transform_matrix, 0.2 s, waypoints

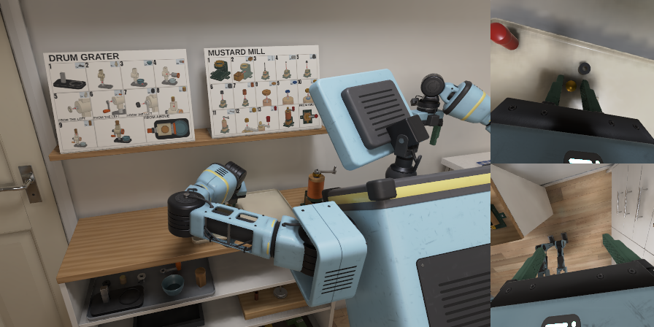R 438 -334 275, 0 0 -100, 0 -100 0, 110. L 627 341 23, 50 1 -86, 0 -100 -1, 33. Base. Camera -441 551 674, 89 -23 -40, -26 -97 -1
right matrix: 1.000 0.000 0.000 0.438 0.000 -1.000 0.000 -0.334 0.000 0.000 -1.000 0.275; gripper: 0.110
left matrix: 0.864 0.001 0.503 0.627 -0.002 -1.000 0.006 0.341 0.503 -0.007 -0.864 0.023; gripper: 0.033
base: 0.000 0.000 0.000

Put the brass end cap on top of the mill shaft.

right matrix: 1.000 0.000 0.000 0.437 0.000 -1.000 0.000 -0.334 0.000 0.000 -1.000 0.275
left matrix: 0.864 0.002 0.504 0.627 -0.001 -1.000 0.006 0.341 0.504 -0.006 -0.864 0.020
